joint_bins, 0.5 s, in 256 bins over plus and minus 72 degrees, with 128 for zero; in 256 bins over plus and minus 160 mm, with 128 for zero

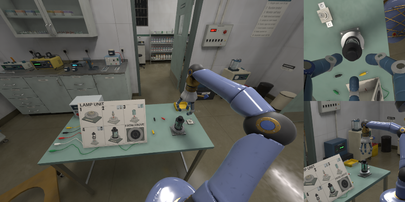R joints 61 41 86 82 -40 94 -116, 508 -78 1040, 0 1 -100, -74 67 1, 45, tips 0 -31 147, 26 15 146, -26 15 146. Torso joints 427. Camera 28 148 1467, 81 -2 -59, -3 -100 0

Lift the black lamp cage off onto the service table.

127 127 124 131 129 123 141 86 128 128 128 128 128 128 128 128 128 128
